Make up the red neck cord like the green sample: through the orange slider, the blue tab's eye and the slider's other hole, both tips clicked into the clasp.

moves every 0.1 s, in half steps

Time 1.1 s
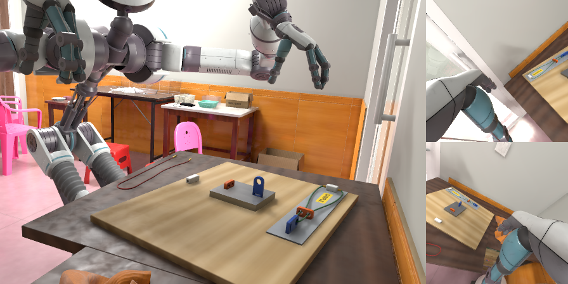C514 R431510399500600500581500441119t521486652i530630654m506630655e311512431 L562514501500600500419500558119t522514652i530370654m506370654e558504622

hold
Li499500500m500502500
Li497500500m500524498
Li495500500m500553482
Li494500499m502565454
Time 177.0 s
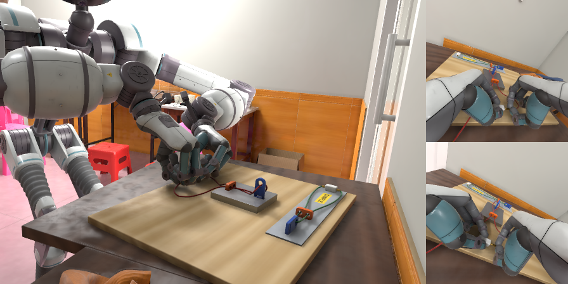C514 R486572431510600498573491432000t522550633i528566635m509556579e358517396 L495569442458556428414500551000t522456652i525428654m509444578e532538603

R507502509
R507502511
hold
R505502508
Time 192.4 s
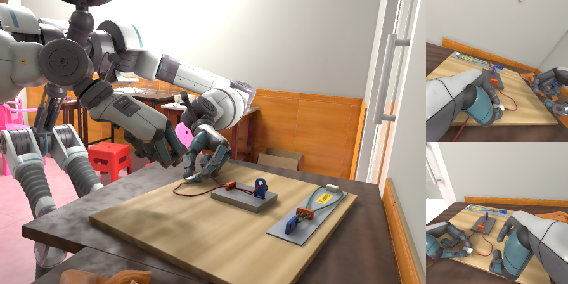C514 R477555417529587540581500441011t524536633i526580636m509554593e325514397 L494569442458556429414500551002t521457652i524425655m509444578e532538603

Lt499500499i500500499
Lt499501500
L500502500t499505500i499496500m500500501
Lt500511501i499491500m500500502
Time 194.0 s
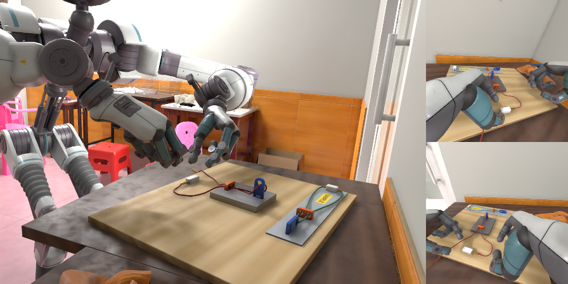C514 R477555417529587540581500441011t524536633i526580636m509554593e325513397 L500560451457574447426505567016t521468654i523417654m509445592e536519608

L529468548535540466500
L529470546533538466500
L523474540528534472500
L518480531524526480500
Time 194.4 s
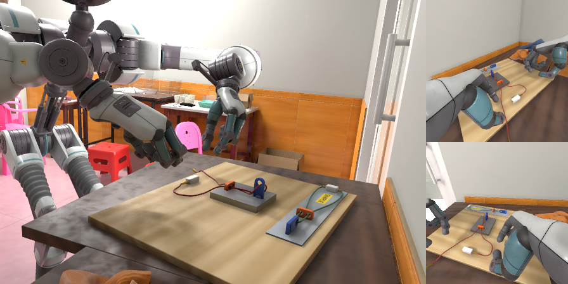C514 R477555417529587540581500441011t524536633i526580636m509554593e325514397 L506555461466591475446503584016t521467654i523417654m509445592e537503610

L511488519515516487500
R500500500
L500500502502502498500
hold
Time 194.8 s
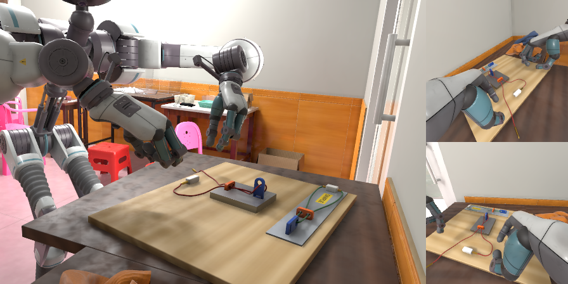C514 R477555417529587540581500441011t524536633i526580636m509554593e325514397 L507554464470594483452500588016t521467654i523417654m509445592e537500610

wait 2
Lt500501500i500497501
Lt500511502i499486503
Lt499527502i498471502
Lt500538499i499466499
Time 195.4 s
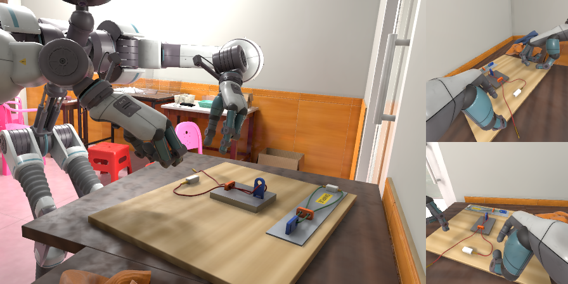C514 R477555417529587540581500441011t524536633i526580636m509554593e325514397 L507554464470594483452500588046t521486656i521394657m509445593e537500610

Lt501534496i500470495
Lt501521496
hold
hold
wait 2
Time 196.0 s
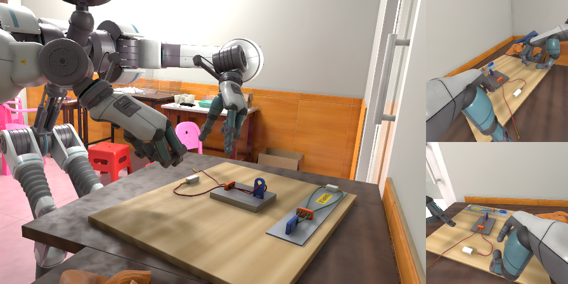C514 R477555417529587540581500441011t524536633i526580636m509554593e325514397 L507554464470594483452500588083t522514652i522376654m509445593e537500610

Rt500497503i499504504
Rt500487514i496517515
Rt500472519i496535518
Rt500460514i497539510
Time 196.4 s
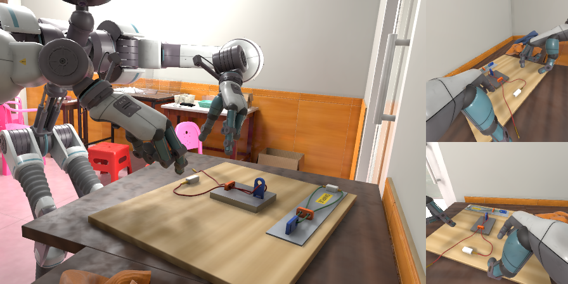C514 R477555417529587540581500441047t524515651i522609654m509554593e325514397 L507554464470594483452500588083t522514652i522376654m509445593e537500610

Rt498468505i499528501
Rt498481499i500513498
Rt498491498
hold
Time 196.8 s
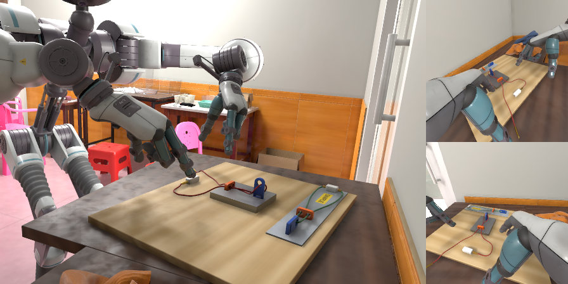C514 R477555417529587540581500441084t522487652i521629653m509554593e325514397 L507554464470594483452500588083t522514652i522376654m509445593e537500610

hold
R502504506506504494500t500504501i500495501 L498502498500512496500t500495501i500501500e500492496
R503506510513506489500t500510502i500489502 L494504498499526492500t500490501i500504500
R505508512517506487500t500513502i500487502 L490508495499542488500t500488501i500506500
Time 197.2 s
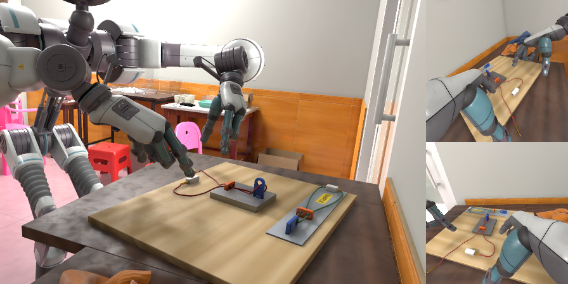C514 R477556418534583544579500439074t522493653i522621654m509554593e324515397 L506554464472595486463502593071t522506653i522383656m509445593e537499609

R505510510517506485500t500513501i500488501 L486510495497554486500t500489501i500506499
R507510511517506485500t500511500i500489500 L486510493497560486500t500490500
R505510512517506485500t500510500i500490500 L486512495497562486500t500489500e504510474
R507508515517506485500t500509500i500490500 L484512495497562486500t500490499i500503499e504510468
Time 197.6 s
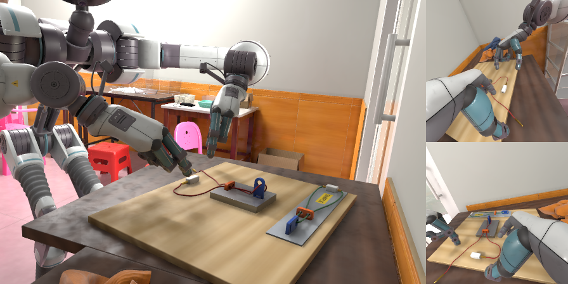C514 R479557421543575551577500436054t522506654i522608655m509554593e321519398 L504556463477597494498506600057t522494653i522388655m509445593e537501605

R505510514517506485500t500510500i500490500 L484510495495562484500t500490494i499507499
R507508515517506485500t500509500i500489500 L484508495495564484500t501489486i499510495
R507508513517506485500t499509500i500489500 L484510495497564484500t502490483i501510490
R507510513517506487500t500509500i501489500e492516505 L486512495497562484500t502494487i503509485e500516446
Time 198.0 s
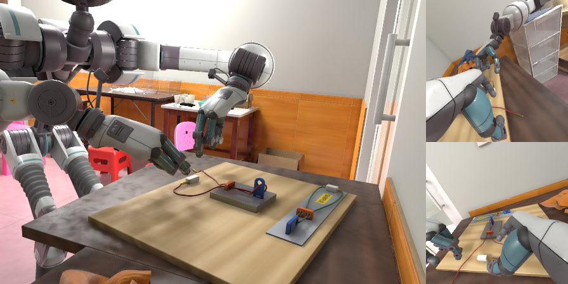C514 R481558424553562558574500432034t521519654i522592655m509554593e318523399 L501559462489599499547506588034t524478637i522402647m509445593e538505597

R505510510515506487500t500509500i501489500 L486514497497562484500t501494493i503508485e500510448
R501504508511504491500t500510500i501494500 L488512497497556486500t500492497i502509491
Rt500501500i500499500 L490512499499548488500t500490499i501509497
Rt500509498i501488498m500500498 L494510498499532492500i501510500
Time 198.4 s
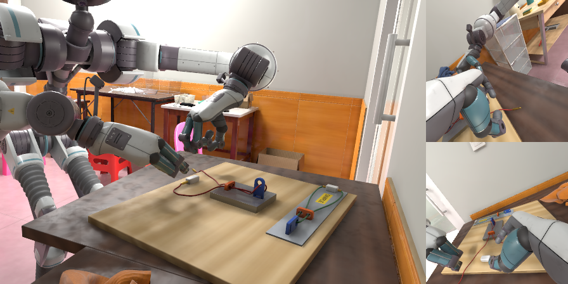C514 R481559425557556560572500431022t521527654i523585655m509554593e317526400 L499561462499600500576501565018t524468633i525414635m509445593e538507588

Rt500502500i500498500m500499500 L496514498500516494500i501510500
Rt500504500m500500501 L496518500500506498500t500496500i501505500
Rt501508499i501495499m500500499 L496518500t500494500i501505500
Rt500502500i500502500m500501500 L498520500t500499499i501506498m500500499
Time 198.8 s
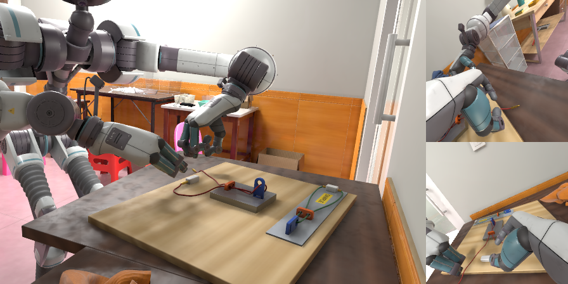C514 R481559426557556560572500431010t522535653i524578654m509554592e317526400 L498565462500600500579500561008t524462633i526422635m509445593e538509585

L500518500t500504500i500501500m500500501
Ri499505501m500500501 L500520500t500501500i500499500m500500501e500500500
L500518500t500497501i500499501
L500512500t500496500
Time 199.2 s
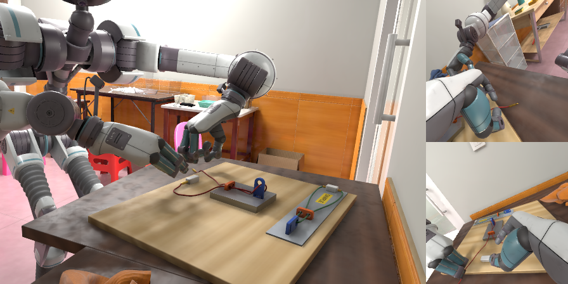C514 R481559425557556560572500431015t522533653i523583655m509555593e317526400 L498568461500600500579500561009t524463633i527423635m509445593e538510585

Lt501494497i501507497m500500498
Lt500498500i499500500m500500499
hold
Lm500500501
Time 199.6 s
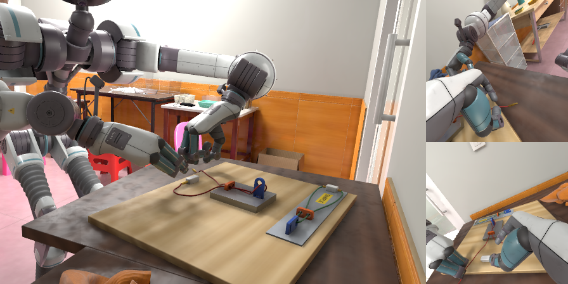C514 R481559425557556560572500431015t522533653i523583655m509555593e317526400 L498569462500600500579500561004t524460633i527425635m509445592e537510585

Li500499500
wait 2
L491514515500498500500
L482526527500496500500
L482536531500496500500
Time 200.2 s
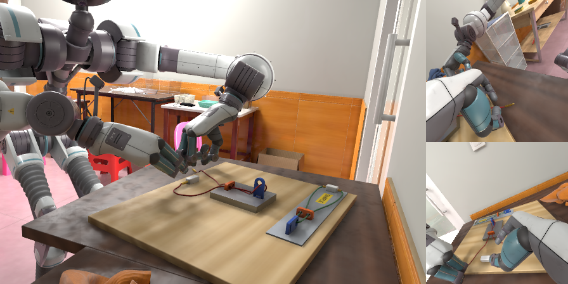C514 R481559425557556560572500431015t522533653i523583655m509555593e317526400 L497571464500600500578500562005t524460634i527424635m509445593e538512588

L486534521
L493530512500498500500
L498520504
L500510500
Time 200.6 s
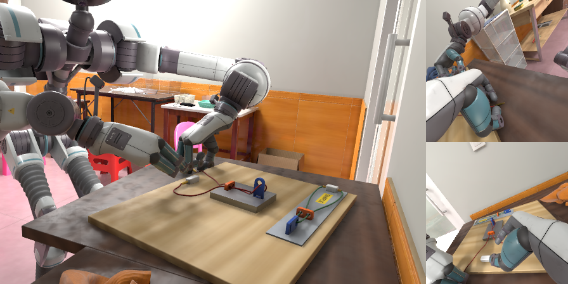C514 R481559425557556560572500431015t522533653i523583655m509555593e317526400 L495577467500600500577500564005t524460633i527424635m509445593e537514591

hold
Li500499501
Lt500501500
hold
L500504500t500497500i500502501
L500500500t500495500i500504501
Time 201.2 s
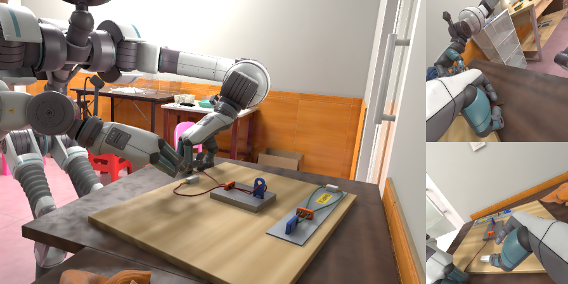C514 R481559425557556560572500431015t522533653i523583655m509555593e317526400 L495577467500600500577500564005t524460633i527424634m509445593e537514591

hold
L502500500t500496500i500504501
Lt500497500i501504500
Lt500497500i501505500
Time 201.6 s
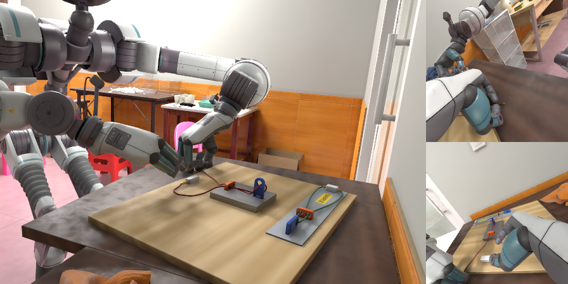C514 R481559425557556560572500431015t522533653i523583655m509555593e317526400 L495577467500600500577500564000t524454633i527430635m509445593e537514591

Lt500497500i501505500
Lt500496500
Lt500496500
Lt500500499i500501499
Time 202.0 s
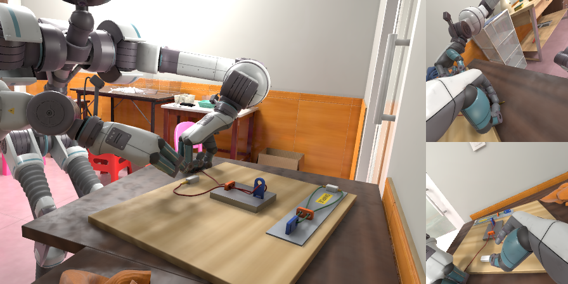C514 R481559425557556560572500431015t522533653i523583655m509555593e317526400 L495577467500600500577500564000t524452634i528433636m509445593e537514591

L502496498t500498498i500503498m500500497
L502486496t501496497i501505497m500501496e500490494
L502478494m500501496e501486492
R500500500 L502476494m500500496e501486492
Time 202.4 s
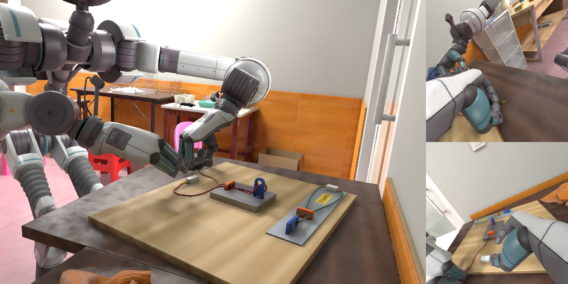C514 R481559425557556560572500431015t522533653i523583655m509555593e317525400 L495574466500600500577500564000t525452633i528433635m509446589e537513590

L502482496t500495498m500500496e500490494
Lm500500496
L500496498m500500496
hold
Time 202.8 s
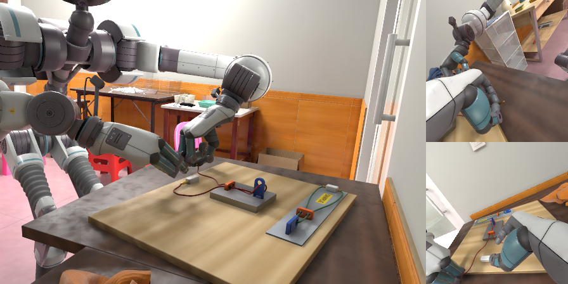C514 R481559425557556560572500431015t522533653i523583655m509555593e317526400 L496572466500600500577500564000t524451633i528433635m509446584e538511590

Lm500500496
hold
hold
Lm500499498
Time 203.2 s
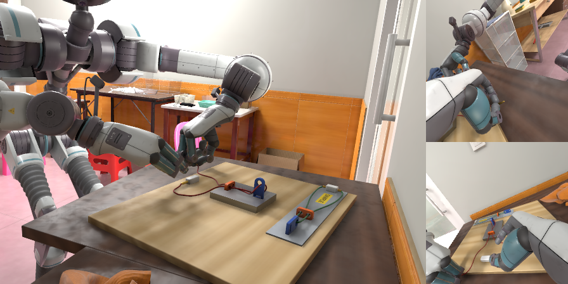C514 R481559425557556560572500431015t522533653i523583655m509555593e317526400 L495572466500600500577500564000t524451633i528433635m509446580e538511590

R502502502500494500500 L502494496
R506504506500482502500 L509480487500498500500
R510506507500472502500 L511474483500490500500
R512504507500466500500e532508494 L509484487500476500500
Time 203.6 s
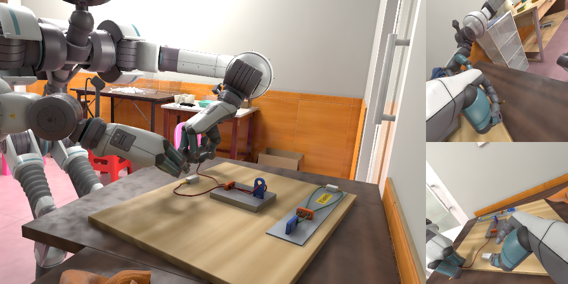C514 R482560427550556565579501438015t522533653i523583655m509555593e320523399 L497568464500600500576500566000t524451633i528433635m509445579e538510588

R511504509500464500500e534536500 L505496492500466500500
R513506513500460500500e548548502 L505498492500456500500
R515506515500454498500 L505494490500446500500
R517506515500450498500 L507498490500438500500e501470520
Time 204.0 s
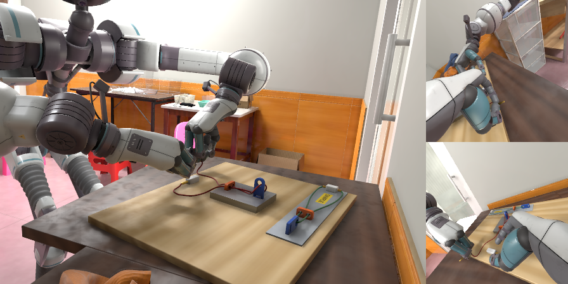C514 R484561429531556577593501462015t522533653i523583655m509555593e329531399 L498568462500600501553500585000t524451633i528433635m509445579e538507592

R517506515500448500500 L507496488498434500500e501468518
R515504515500454500500 L507496488498434500500
R496502498500500500500 L498502502500510500500
hold
